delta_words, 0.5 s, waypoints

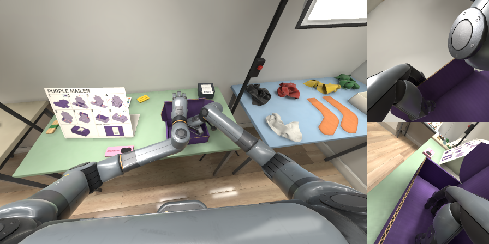R 50 643 420, 0 100 1, -100 0 3, 55, tips 17 11 123, 27 83 125, 6 82 124, -16 83 121. L -9 428 467, -6 53 85, 3 85 -53, 15, tips 16 -34 123, 25 -67 124, 6 -65 124, -14 -64 121. Base. Head -4 52. Camera 661, 0 79 62, 100 0 0

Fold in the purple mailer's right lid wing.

R right 3 down 12 near 1 tipright 1 close 2t500501501i500497500m500502501r500500500 L left 1 up 31 near 28 tipnear 12 ccw 1 tipright 1 open 20t500513501i500490501m500492501r499490500 B500500500
